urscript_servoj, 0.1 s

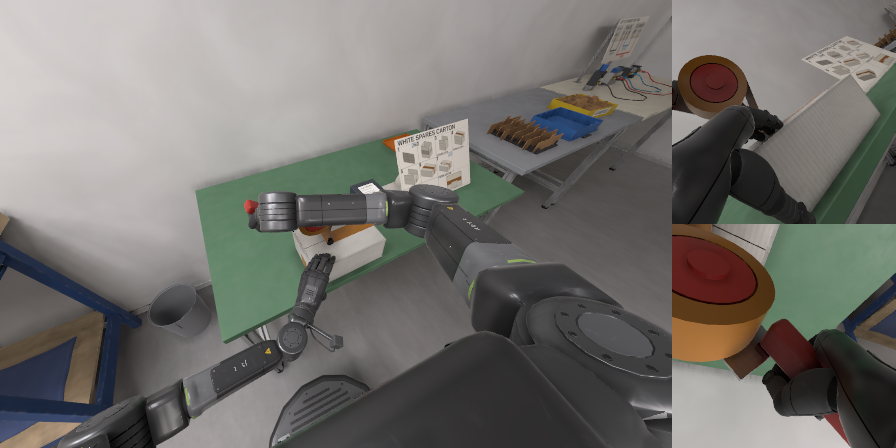R joints 67 25 -77 107 25 -80 -88, 556 -52 277, 99 -7 -11, -8 31 -95, 0, tips 36 59 91, 18 31 78, 6 31 77, -8 26 74, -19 29 71. L joints 33 15 -90 89 -63 -40 104, 392 -150 69, 56 -48 -68, -51 45 -74, 96, tips 15 13 123, 21 -107 123, 4 -108 125, -12 -106 122, -28 -104 102. Torso joints 377. Base. Head -24 47. Camera 63 -32 689, 62 -27 -74, -41 -91 0
servoj([1.1691, 0.4417, -1.3397, 1.8707, 0.4432, -1.3881, -1.5293]) # right
rq_move(255) # right
set_thumb([0.036, 0.059, 0.091]) # right
set_index([0.018, 0.031, 0.078]) # right
set_middle([0.006, 0.031, 0.077]) # right
set_ring([-0.008, 0.026, 0.074]) # right
set_little([-0.019, 0.029, 0.071]) # right
servoj([0.5777, 0.2598, -1.5701, 1.5570, -1.1002, -0.7024, 1.8098]) # left
rq_move(0) # left
set_thumb([0.015, 0.013, 0.123]) # left
set_index([0.021, -0.107, 0.123]) # left
set_middle([0.004, -0.108, 0.125]) # left
set_ring([-0.012, -0.106, 0.122]) # left
set_little([-0.028, -0.104, 0.102]) # left
set_torso([0.377])
set_base([0.000, 0.000, 0.0000])
set_head([-0.4180, 0.8269])

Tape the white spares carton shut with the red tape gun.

servoj([1.1678, 0.3348, -1.3818, 1.7995, 0.3980, -1.4295, -1.5116]) # right
set_thumb([0.034, 0.061, 0.090]) # right
set_index([0.018, 0.031, 0.074]) # right
set_middle([0.006, 0.032, 0.074]) # right
set_ring([-0.008, 0.026, 0.071]) # right
set_little([-0.018, 0.029, 0.066]) # right
servoj([0.5801, 0.2592, -1.5728, 1.5518, -1.0681, -0.6970, 1.7921]) # left
rq_move(18) # left
set_index([0.020, -0.097, 0.126]) # left
set_middle([0.005, -0.099, 0.127]) # left
set_ring([-0.013, -0.105, 0.122]) # left
set_base([0.000, 0.000, -0.0001])
